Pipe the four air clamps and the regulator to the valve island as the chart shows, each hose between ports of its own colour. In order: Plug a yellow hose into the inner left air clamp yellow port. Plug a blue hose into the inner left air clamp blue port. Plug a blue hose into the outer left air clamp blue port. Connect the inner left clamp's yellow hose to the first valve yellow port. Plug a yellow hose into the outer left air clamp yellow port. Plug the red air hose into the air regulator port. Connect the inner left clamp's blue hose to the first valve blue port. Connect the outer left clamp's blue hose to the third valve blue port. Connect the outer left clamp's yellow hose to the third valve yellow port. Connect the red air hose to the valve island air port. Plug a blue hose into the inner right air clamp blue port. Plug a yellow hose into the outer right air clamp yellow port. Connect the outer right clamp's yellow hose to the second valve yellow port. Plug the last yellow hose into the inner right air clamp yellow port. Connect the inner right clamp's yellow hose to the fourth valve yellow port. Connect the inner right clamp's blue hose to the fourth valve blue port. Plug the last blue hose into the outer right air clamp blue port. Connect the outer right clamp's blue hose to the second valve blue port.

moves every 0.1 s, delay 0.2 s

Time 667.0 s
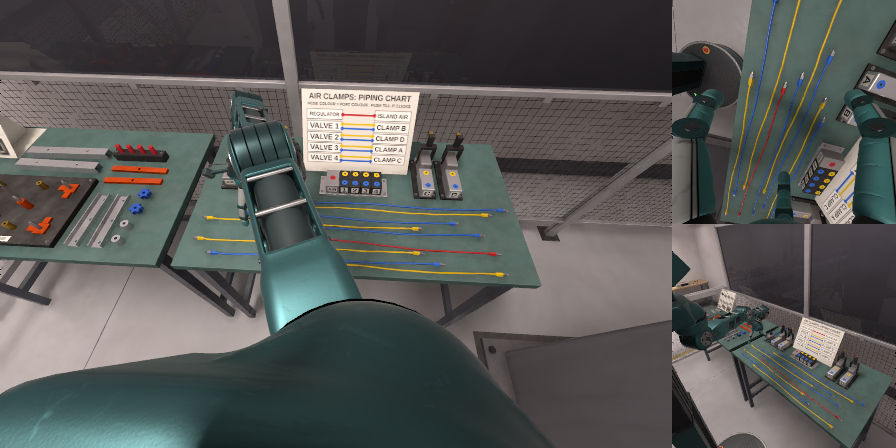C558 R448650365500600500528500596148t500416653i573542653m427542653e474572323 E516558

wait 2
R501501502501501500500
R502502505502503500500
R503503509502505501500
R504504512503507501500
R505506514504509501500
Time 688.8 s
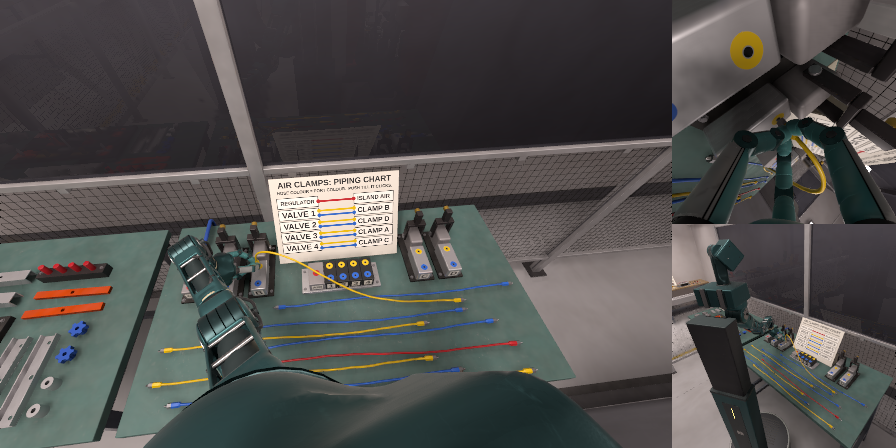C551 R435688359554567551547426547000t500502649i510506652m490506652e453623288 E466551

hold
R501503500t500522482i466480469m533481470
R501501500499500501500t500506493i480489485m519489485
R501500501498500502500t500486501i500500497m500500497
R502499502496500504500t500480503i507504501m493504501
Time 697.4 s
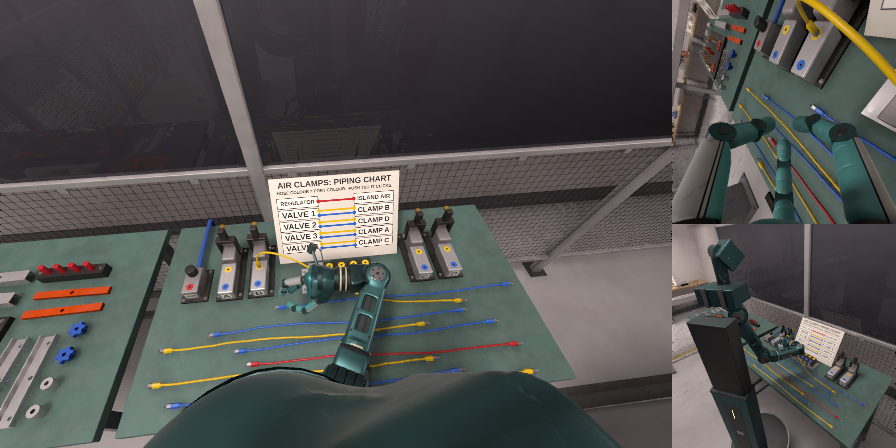C551 R470673326421562500562579500025t500479652i518510652m481511653e503646265 E466551

R500500500
R500502500
R500508500e500508501
R500517500e500517501
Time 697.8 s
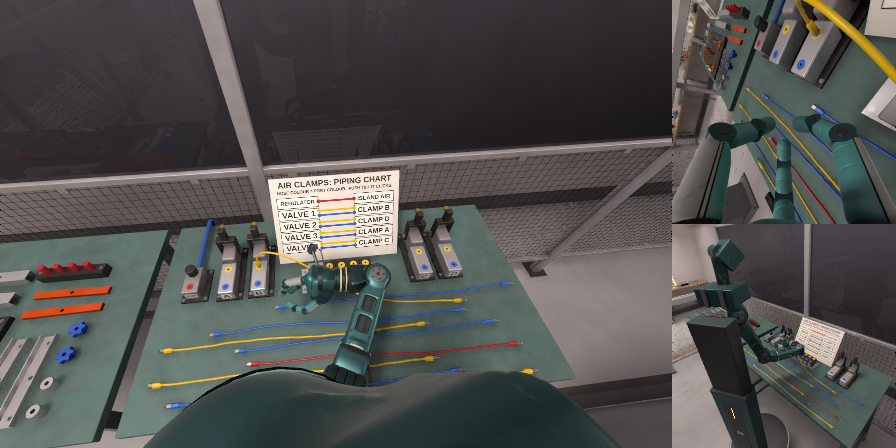C551 R470674326421561500561579501025t500479652i518510652m481511653e503646265 E466551

R500523500e500522501
R500527501e500521501
R500524500e500521501
R500521500e500521500
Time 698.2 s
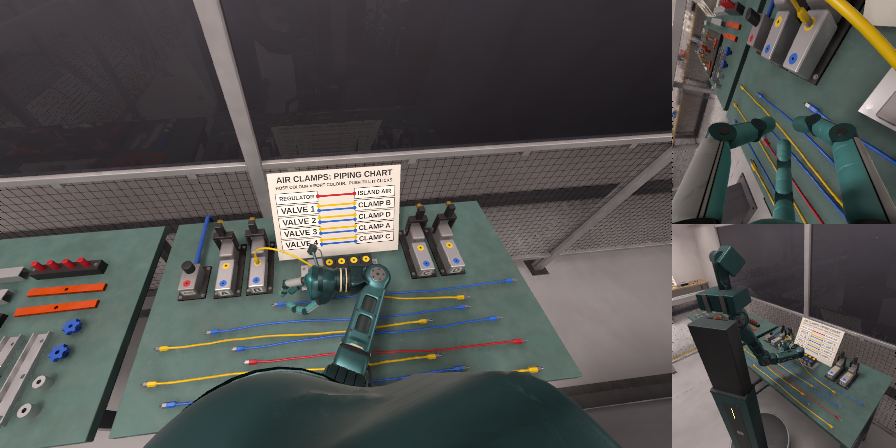C551 R470675326421561500561579501025t500479652i518510652m481511653e503646265 E466551

R500521500e500521500
R500519500e500521500
R500514500e500521499
hold
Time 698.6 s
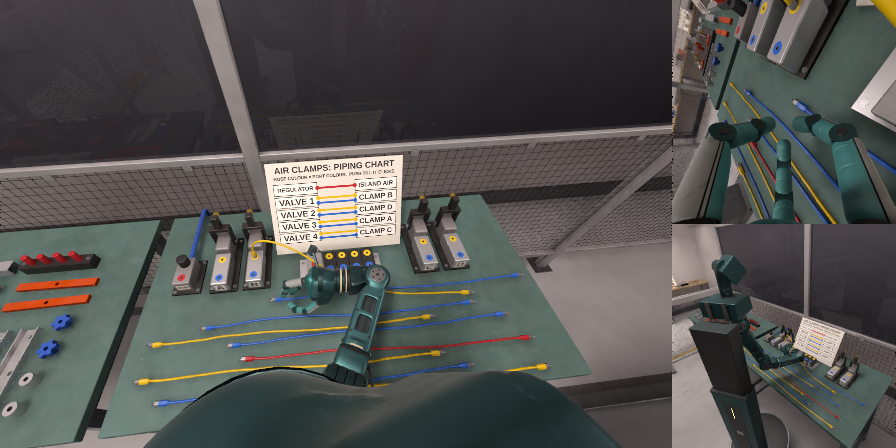C551 R470675326421562500562579501025t500479652i518510652m481511653e503646265 E466551

hold
hold
hold
hold
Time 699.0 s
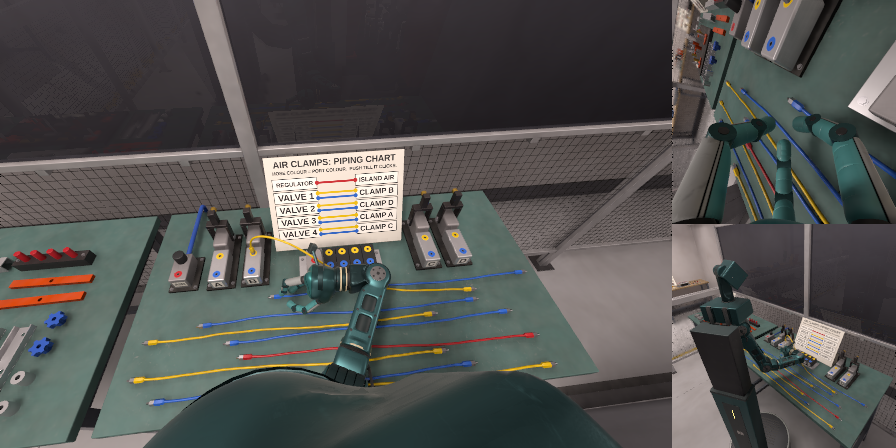C551 R470673326421562500562579501025t500479652i518510652m481511653e503646265 E466551

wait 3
R495502502499499500500
R489505504499497500500
R482509508500496500500
R478512511500495500500
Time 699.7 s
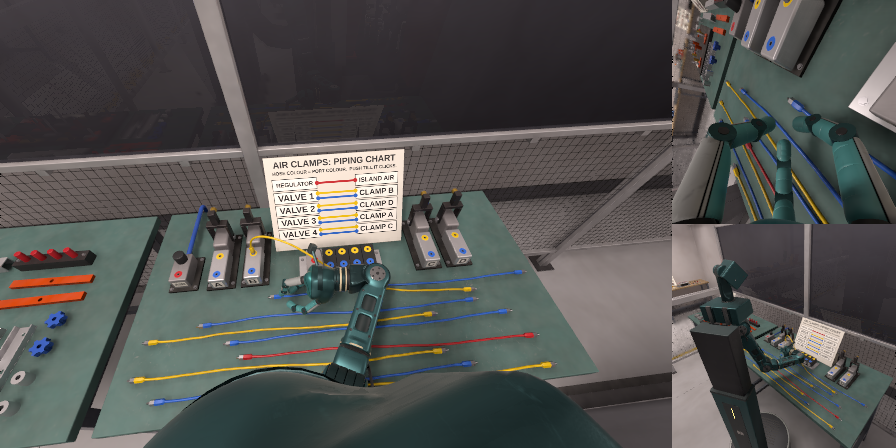C551 R468674327421561498561579501025t500479652i518510652m481511653e503646267 E466551

R480513510500495500500
R485512506500496500500
R493509500500497500500
R500505494500497500500
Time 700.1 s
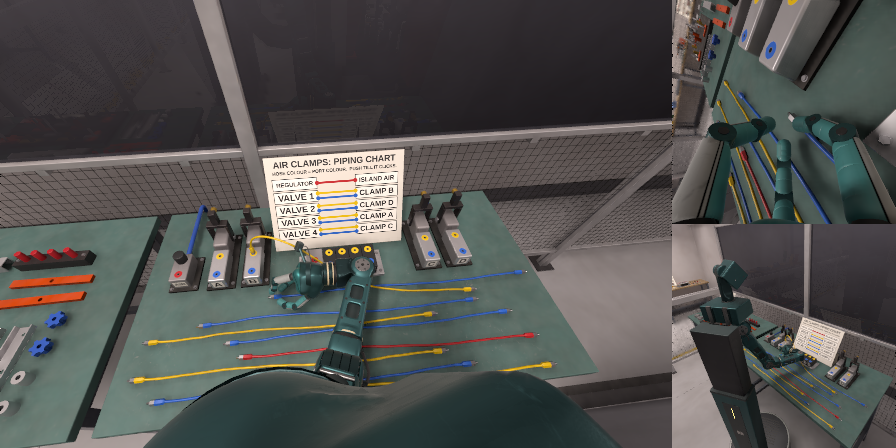C551 R459680331421561492561579505025t500479652i518510652m481511653e501643273 E466551

R504502491
R504501490500498499500
R503501494500498500500
R502501499
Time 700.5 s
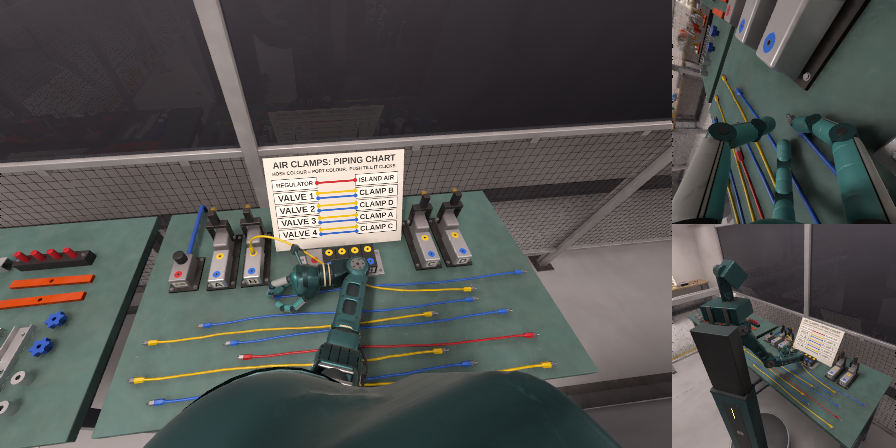C551 R460681328422562489561579508026t500479652i518510652m481511653e501643273 E466551

R501503503500499500500
R500505503
R499506502
R499504501
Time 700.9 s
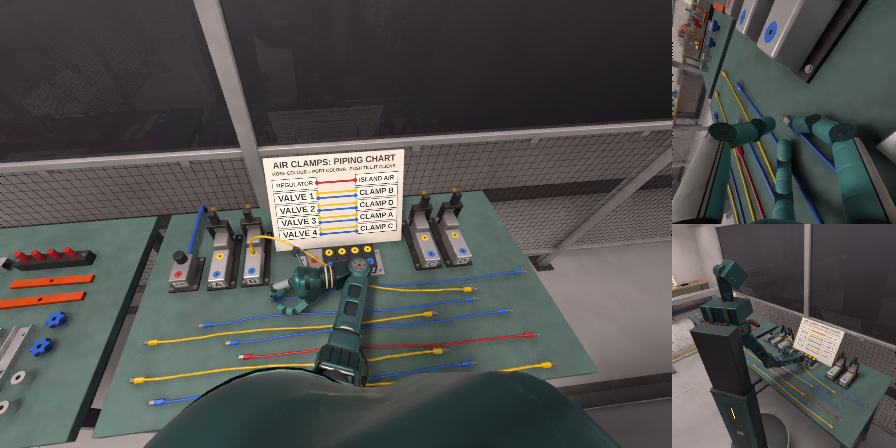C551 R460682328422561488561579509025t500479652i518510652m481511653e502643274 E466551

R500502500
R500502500
Ri501501501
hold
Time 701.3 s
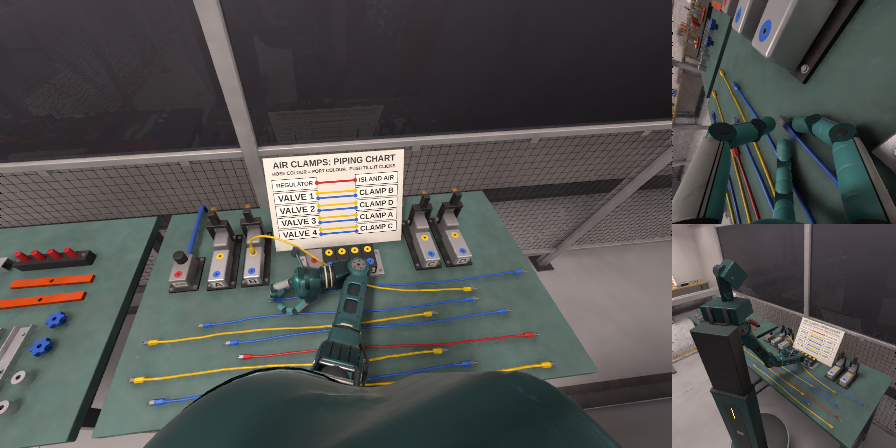C551 R460683328422561488561579509024t500479652i517510652m482510652e502642275 E466551

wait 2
Ri502501501
hold
Rm498501501
Ri503502501
hold
Rt500502501i499500501m501499501
Rt500504501i497498501m503498501
R500503500t500504500m504498500
Rt500506500i496497500m505497500
Rt500506500i495497500m505497500
Rt500505500i499500500m501500500
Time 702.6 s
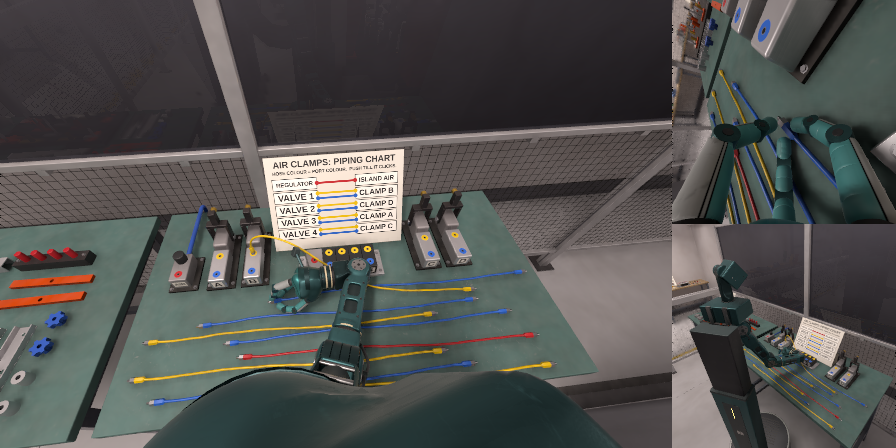C551 R460684328422561488561579509017t500483653i514508653m486508652e502642275 E466551

Rt500506500m499500500
Rt500506499i501500499
Rt500505500
Rt500503498i496498498m504498498
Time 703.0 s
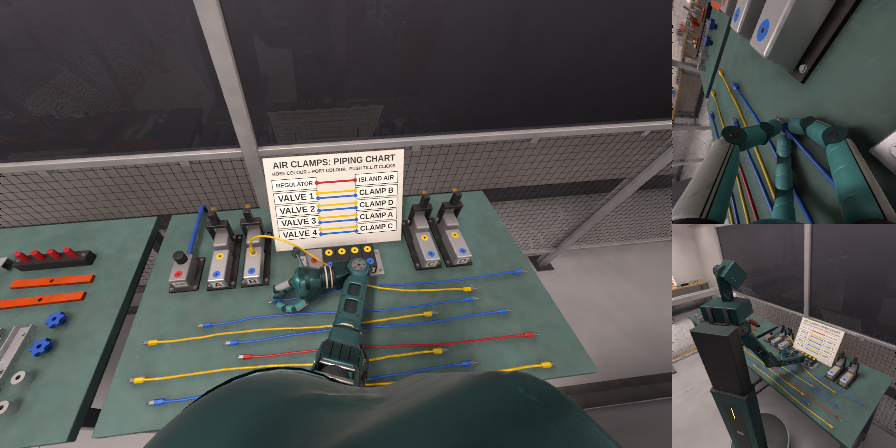C551 R460684328422561488561579509009t500491653i513507653m487508653e502642275 E466551

Rt500511493i483490490m517490490
R499501500t500521485i470483478m530483478
Rt500526479i463478465m537479465
Rt500523482i464480467m536479466
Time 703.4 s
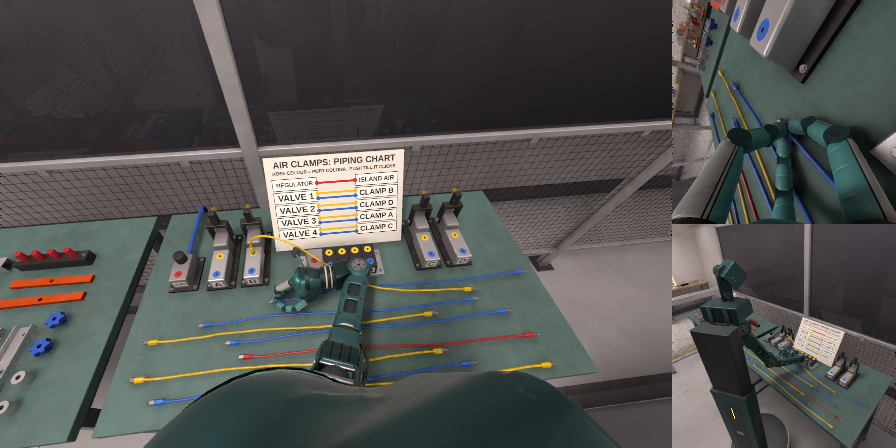C551 R460684328422561488561579509001t500498649i511506651m489506651e502642275 E466551

Ri465480468m535480467
hold
hold
R500498500
R500494500
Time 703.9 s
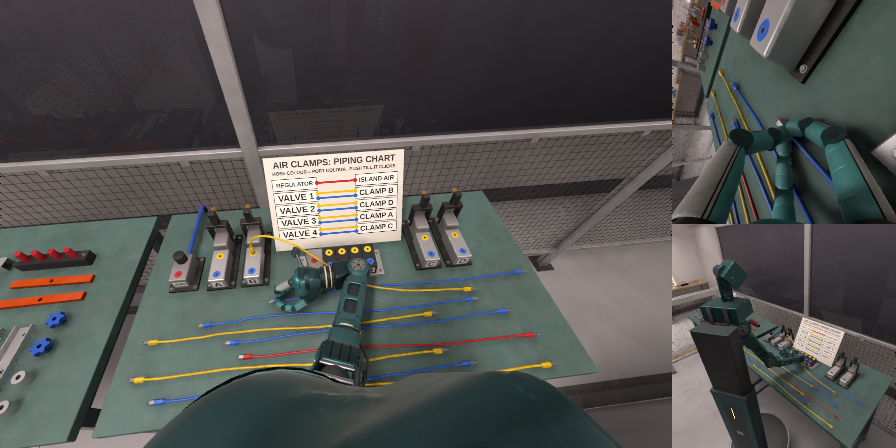C551 R460684328422561488561579509000t500500647i510506651m490506651e502642275 E466551

R500486500
R500480499
R500480499
R500484500
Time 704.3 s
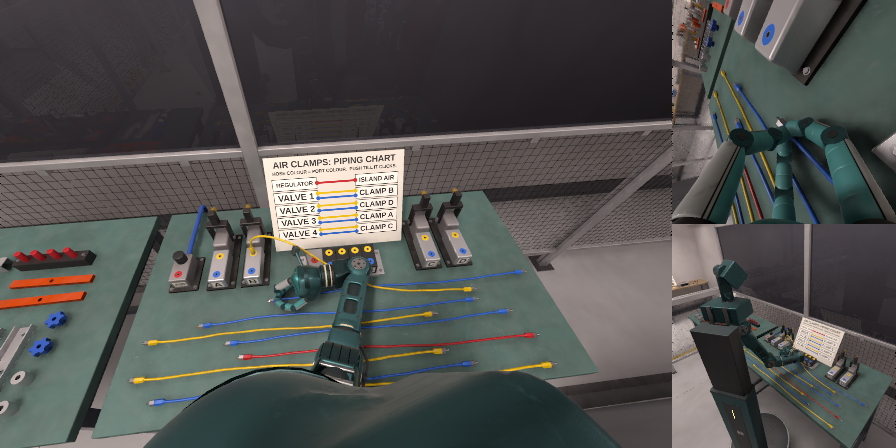C551 R460680328422562488561579509000t500500647i510506651m490506651e501643273 E466551

R500491500
hold
hold
hold
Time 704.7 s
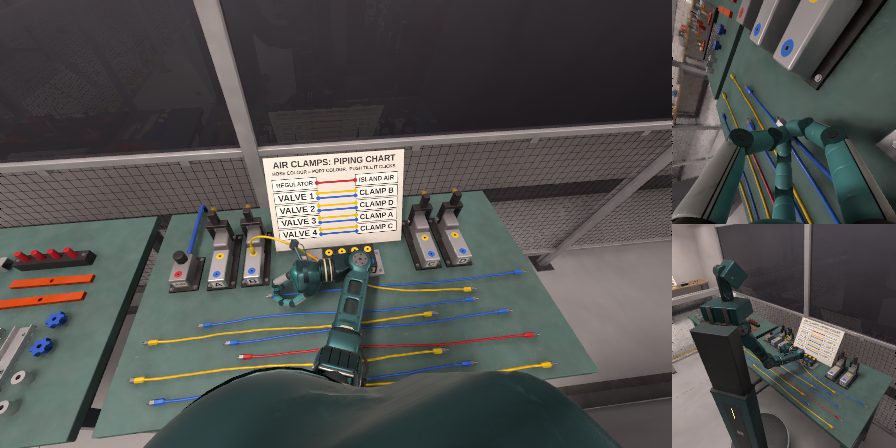C551 R460674328422562488561579509000t500500647i510506651m490506651e501643273 E466551

R493499500
R485498499
R474498496
R464498495
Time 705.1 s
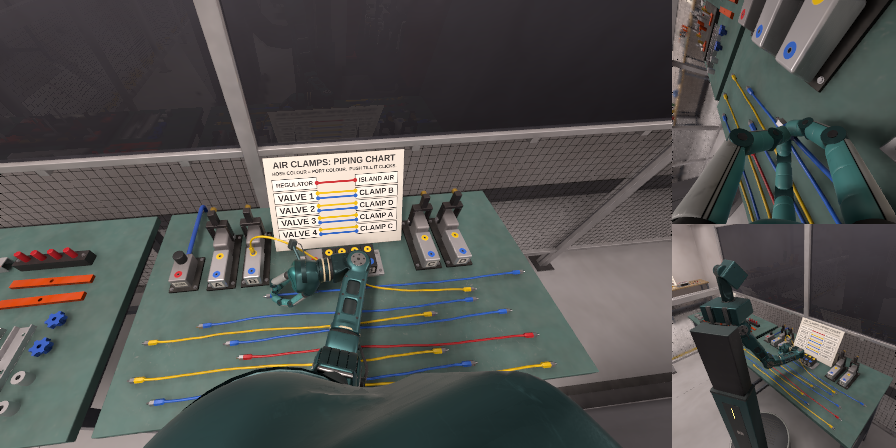C551 R457674328422562488561579509000t500500647i510506651m490506651e500644272 E466551

R455498494
R449497494
R448497493
R450496494500501498500
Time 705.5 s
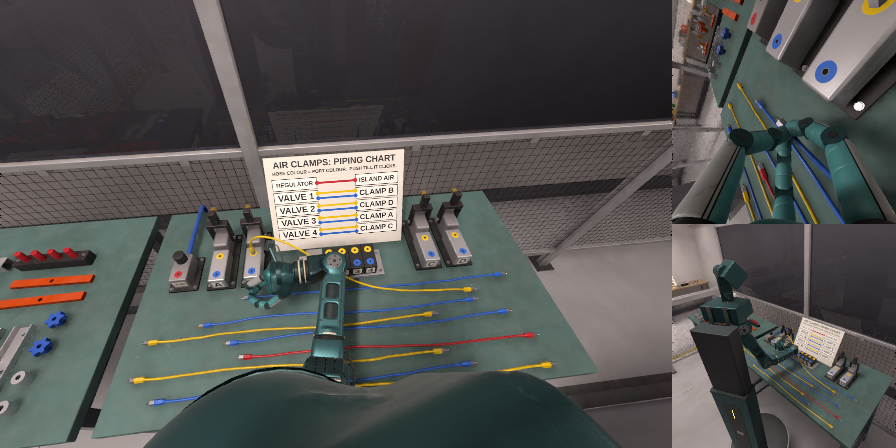C551 R439673326422562488561579509000t500501647i510506651m490506651e494645268 E466551

R458492498501501493500
R469489502501500488500
R484484508501501481500
R495481512502502474500
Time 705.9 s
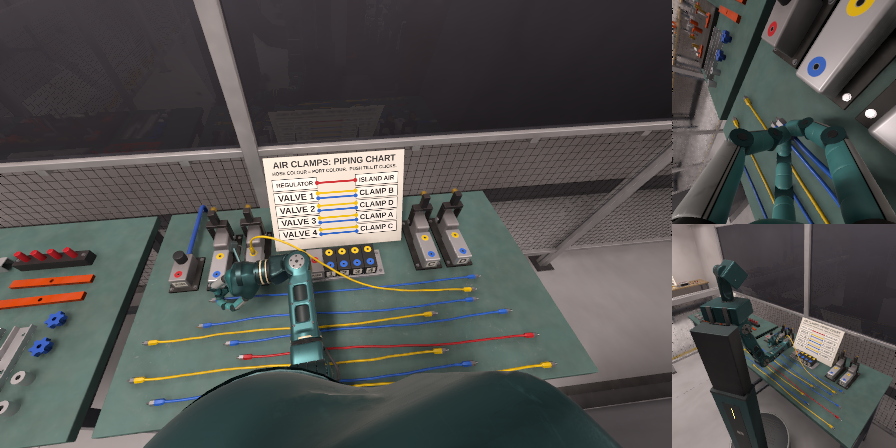C551 R421670325429570488569572509000t500501647i510506651m490506651e488645269 E466551

R502481516502502469500
R505482518502503467500
R507483519502505466500
R507487519503505465500
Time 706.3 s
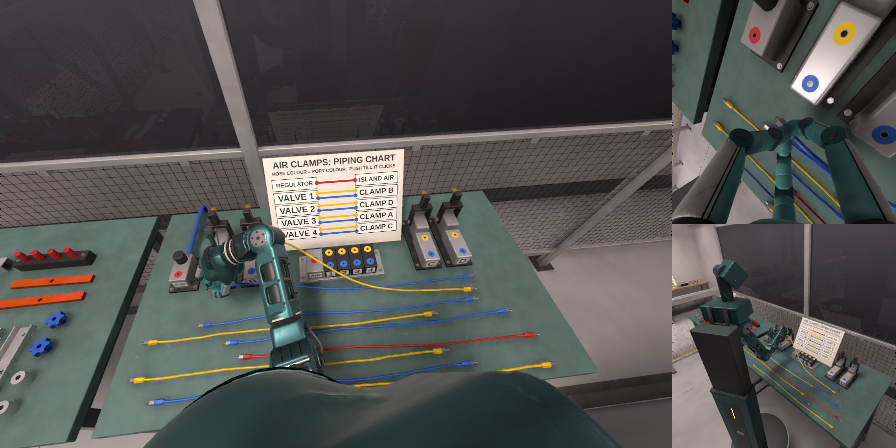C551 R422663331465593492593536508000t500501647i510506651m490506651e479639279 E466551

R507492519503505465500
R508496518503505466500
R511501516504504466500
R514505515504504466500
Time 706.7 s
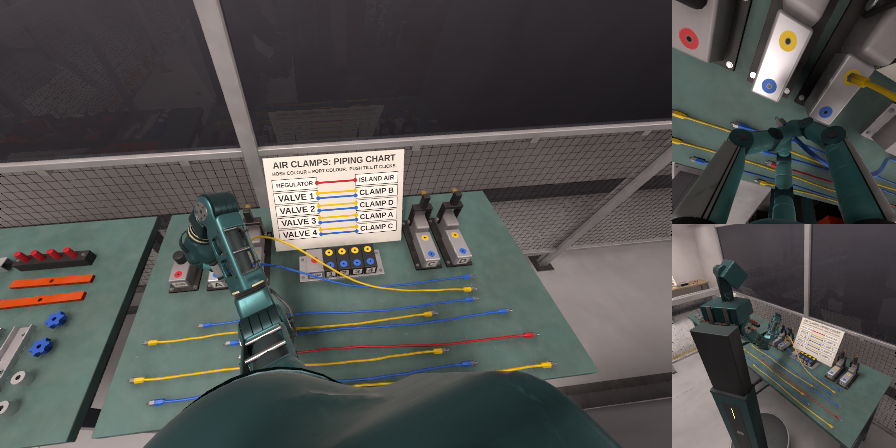C551 R427659340521598496598479499000t500501647i510506651m490506651e465628290 E466551

R515507512503503469500
R514507509502501474500
R512506506502500481500
R509504504502500488500
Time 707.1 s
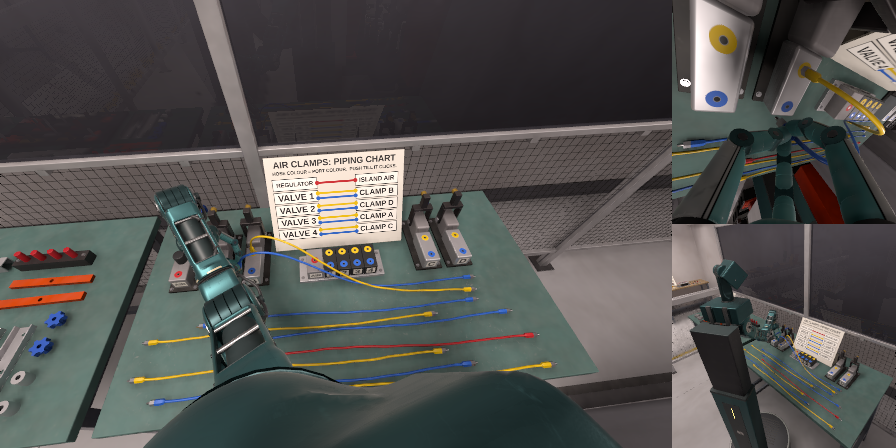C551 R435662345560580497580440495000t500501647i510506651m490506651e454618294 E466551

R505503502501500494500
hold
R500500500
hold
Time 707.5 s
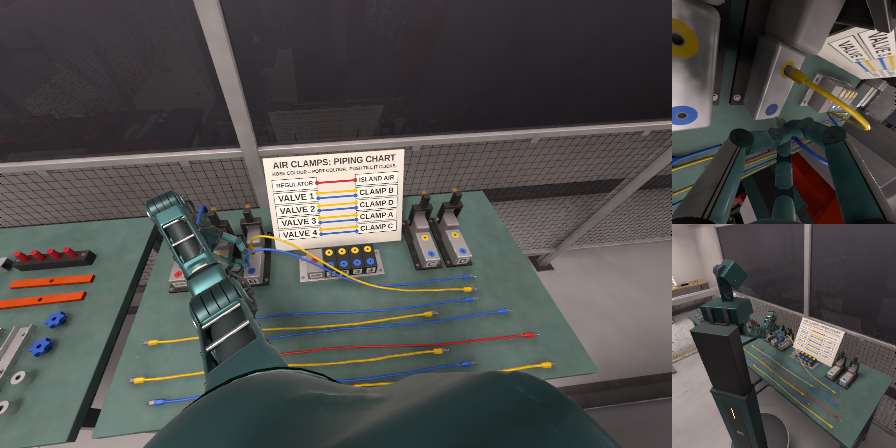C551 R436662346566575498575434494000t500501647i510506651m490506651e452616294 E466551

hold
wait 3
R500502500500500498500
R500505501499499496500
R499508501499499495500
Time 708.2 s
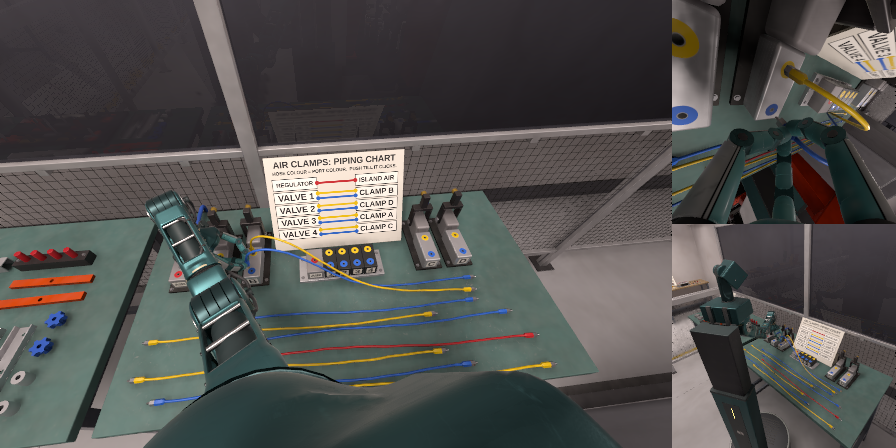C551 R436662346566575498575434494000t500501647i510506651m490506651e451616294 E466551

R499509501500499495500
R500509501500499496500
R500508500
R500507499
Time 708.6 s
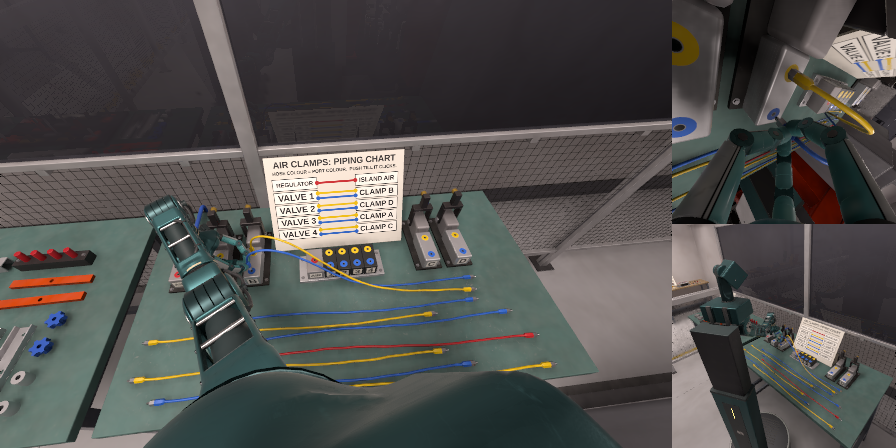C551 R436666346571570498570429496000t500501647i510506651m490506651e449612295 E466551

R500507500t500520484
R500508500
R500508500
hold
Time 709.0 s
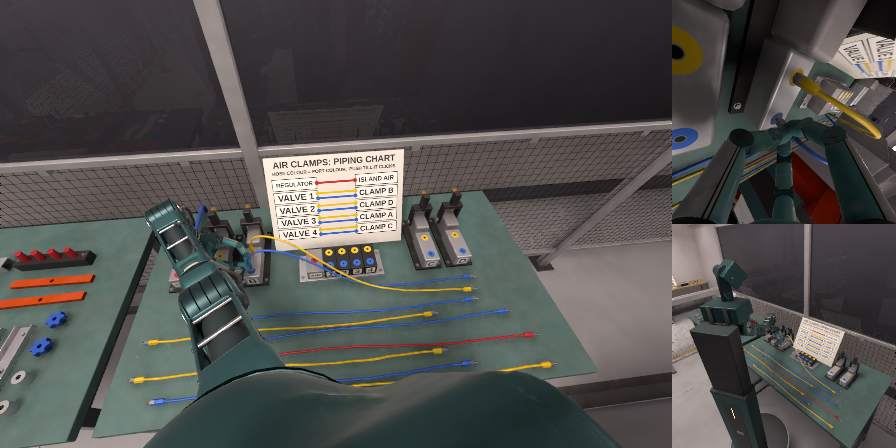C551 R436668346572569498569428496000t500501647i510506651m490506651e448612296 E466551

hold
hold
hold
hold
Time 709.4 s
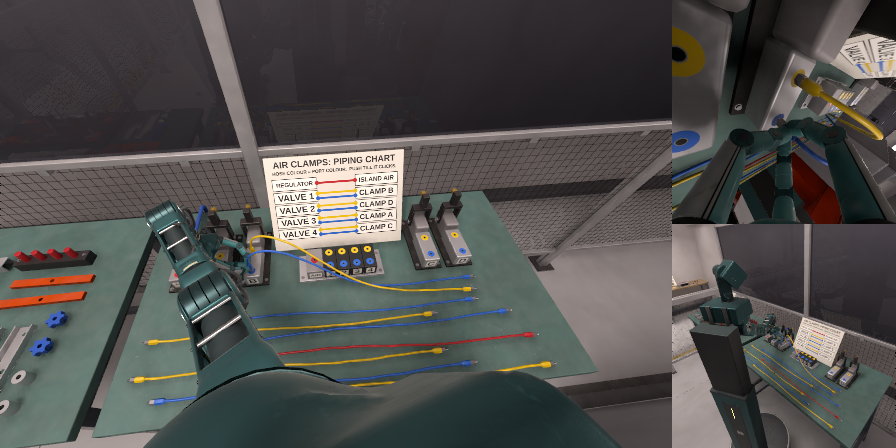C551 R436668347572569499569428496000t500501647i510506651m490506651e448612296 E466551

hold
R500504500t500516487i468482471m532481471
R500502500t500502497i482489487m518489487
R501501500499500504500t500485504i500500498m500500498
R503499500499500507500t500479506i507504502m493504502
R505498500500500512500i509505502m492505502
R507497500500500515500t500490503i508505502m492505502
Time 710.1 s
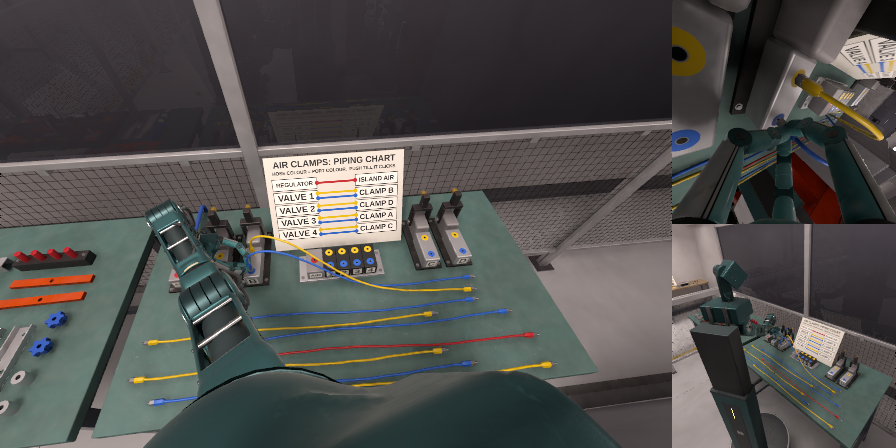C551 R437668346570572498571430496003t500495648i510506650m489506651e451615295 E466551

R508496500499499517500i504502501m496502501
R507495500499499516500i501500500m499500500
R505496499500499513500
R503498499500500508500i499499500
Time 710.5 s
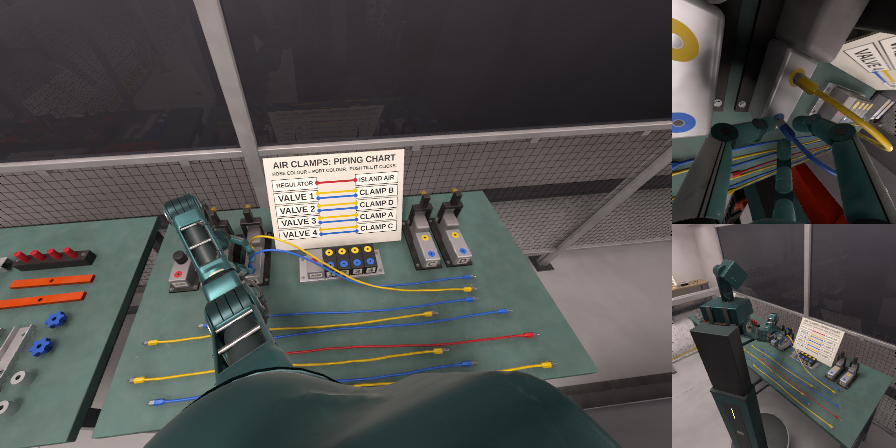C551 R438667346552585498585448497025t500480653i518511653m482511653e460623292 E466551

R502499500500500504500
hold
R500500500
hold
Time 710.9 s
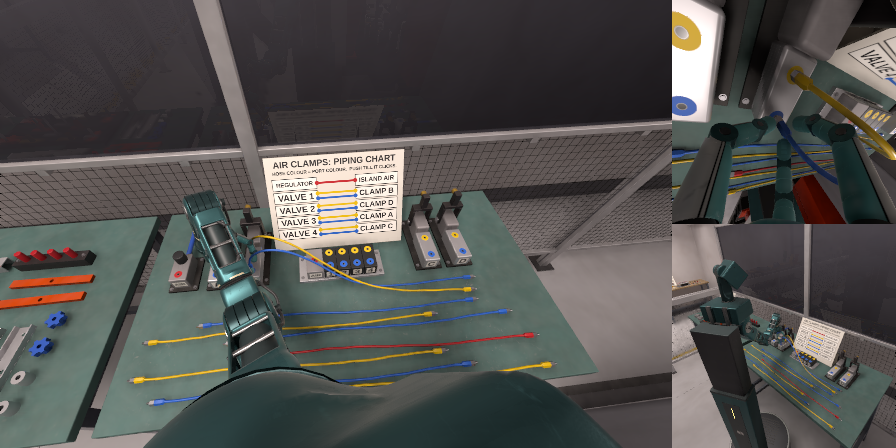C551 R440666346542591499591458498024t500480653i517510653m482510653e463626292 E466551

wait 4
R501500501t500505500i496497500m505497500
R501501501
Rt500506500i495497500m505497500
Rt500506500i495497500m505497500
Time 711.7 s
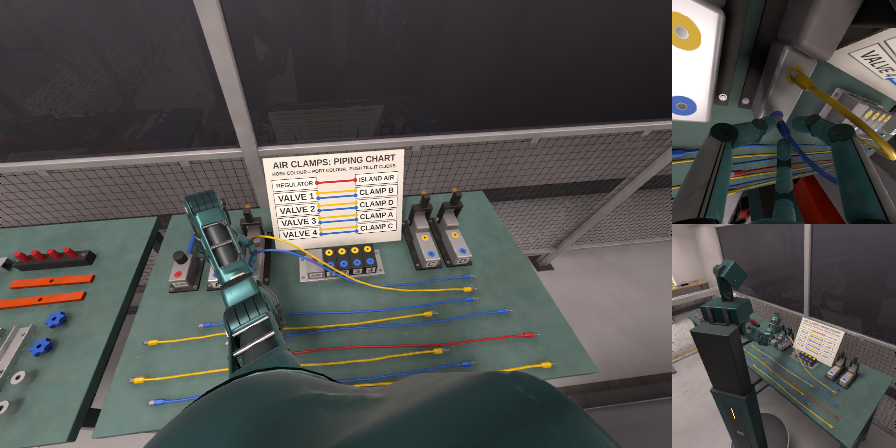C551 R440666346542591499591458497018t500483653i515509653m485509653e463626292 E466551

Rt500505500i495497500m505497500
Rt500501500i495497500m501499500
R500502500t500507496i491495494m510494494
R500504500t500520488i476486482m525486482
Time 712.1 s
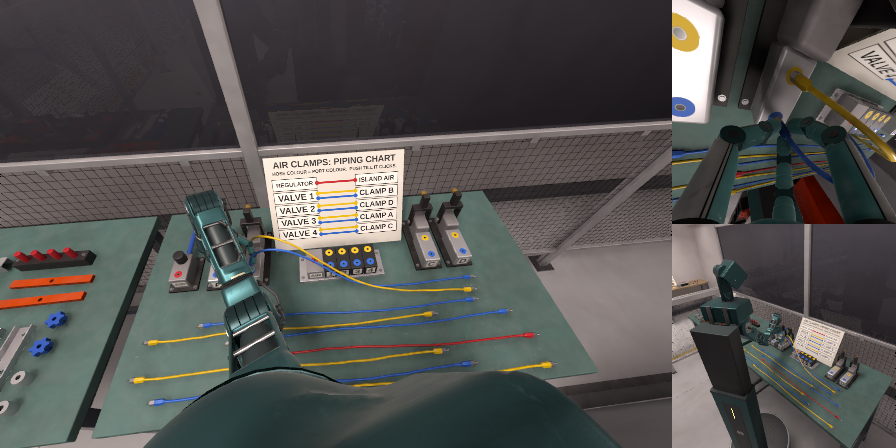C551 R440666346542591499591458497011t500487654i512507654m488507654e463626292 E466551

R500508500t500530479i465480467m536479467
R500512500t500531478i463479465m538478464
R502513499t500529479
R503514499t500528480m537479466
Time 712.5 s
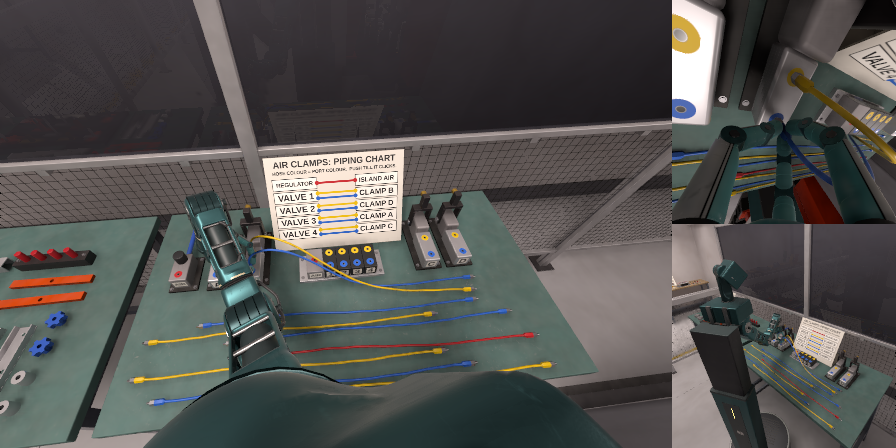C551 R439668347542591500591458497006t500490651i510506651m489506651e463626292 E466551

R503514500t500529480
hold
hold
R503507500
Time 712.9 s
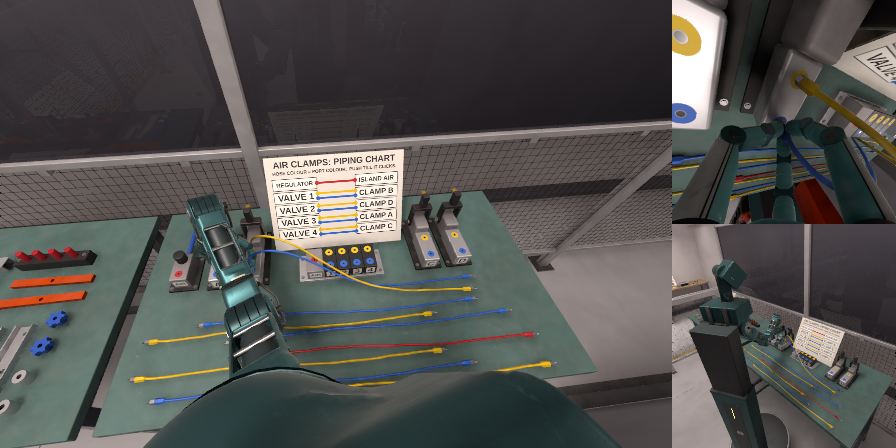C551 R439669347542591500591458497005t500491650i510506651m489506651e463626292 E466551

R502504500
R502501500
R501499500
R501498500
